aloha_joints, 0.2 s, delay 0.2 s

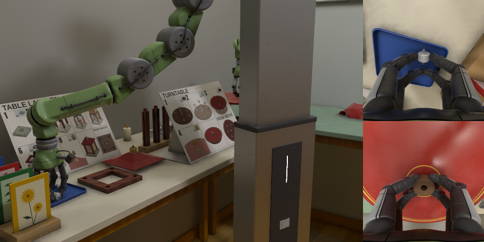R joints 25 10 48 43 135 126 0, 535 -407 167, 0 -1 -100, -36 93 -1, 17, tips 19 -15 145, 18 18 145, -18 20 145, -18 -18 145. L joints 86 24 21 32 152 93 13, 120 701 21, 0 0 -100, -60 80 0, 18, tips 18 17 146, 18 -17 147, -18 -6 143, -18 6 143. Torso joints 832. Base. Camera -1083 983 514, 83 -52 -22, -54 -84 -2
[1.496, 0.421, 0.371, 0.566, 2.659, 1.623, 0.234, 0.14, 0.018, 0.017, 0.146, 0.018, -0.017, 0.147, -0.018, -0.006, 0.143, -0.018, 0.006, 0.143, 0.432, 0.177, 0.845, 0.745, 2.362, 2.198, -0.005, 0.14, 0.019, -0.015, 0.145, 0.018, 0.018, 0.145, -0.018, 0.020, 0.145, -0.018, -0.018, 0.145, 0.832, 0.000, 0.000, 0.000]

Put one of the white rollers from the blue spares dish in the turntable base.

[1.486, 0.316, 0.517, 0.646, 2.589, 1.783, 0.174, 0.03, 0.018, 0.006, 0.141, 0.018, 0.001, 0.139, -0.018, 0.000, 0.140, -0.018, 0.000, 0.140, 0.433, 0.175, 0.851, 0.746, 2.359, 2.204, -0.009, 0.01, 0.015, 0.015, 0.127, 0.026, -0.025, 0.118, -0.011, -0.026, 0.112, -0.010, 0.026, 0.115, 0.833, 0.000, 0.000, 0.000]
